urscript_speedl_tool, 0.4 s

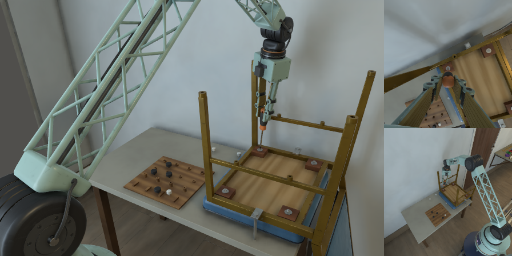R 261 519 1154, -7 99 10, 42 12 -90, 32. Base. Camera 803, -2 44 90, 100 6 0

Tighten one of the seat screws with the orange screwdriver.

speedl(in_tool([0.003, -0.011, 0.000, 0.03, -0.02, 1.57]), a=5)
rq_move(255)
set_base([0.000, 0.000, 0.000])
